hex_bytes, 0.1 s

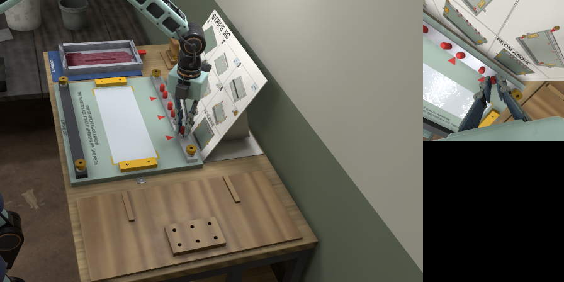R 21 876 1124, 0 100 -1, 94 0 -33, 14. Base. Camera 943, 7 63 77, 99 -12 0

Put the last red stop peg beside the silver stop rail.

7FD80180C800800800FFF800800800
